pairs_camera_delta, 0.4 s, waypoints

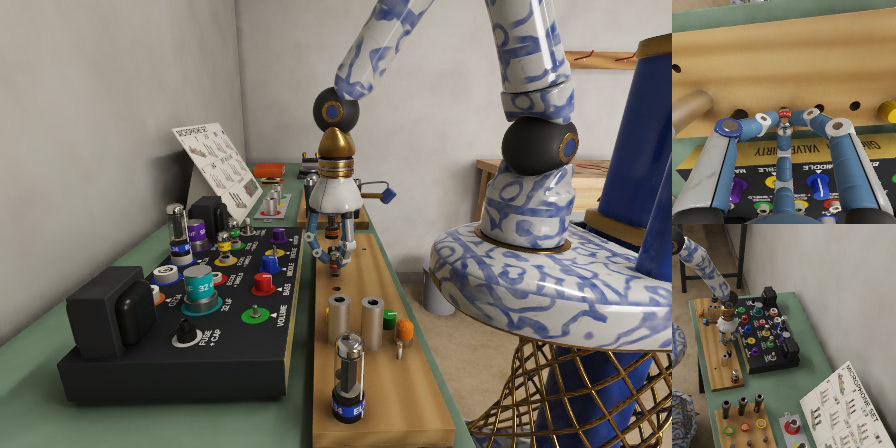R 0 59 622, 0 95 32, -54 27 -80, 18, tips 0 -16 147, 15 9 146, -15 9 146. Base. Camera 318, 1 -95 -32

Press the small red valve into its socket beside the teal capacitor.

position x=-20 y=-50 z=-27 rotation rx=+0.0 ry=+0.0 rz=+0.1 grip=-15 thumb thumb_x=+0 thumb_y=+3 thumb_z=-1 index index_x=-3 index_y=-2 index_z=-1 middle middle_x=+4 middle_y=-2 middle_z=-2 | base forward=+0 left=+0 turn_left=+0.0
